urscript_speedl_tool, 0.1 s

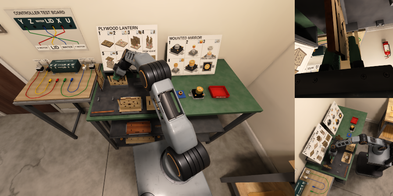R -219 554 601, -58 81 -3, 6 0 -100, 20. Camera 679, 0 80 60, 100 0 0

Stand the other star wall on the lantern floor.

speedl(in_tool([0.001, 0.000, 0.003, -0.03, 0.01, 0.00]), a=5)
rq_move(201)
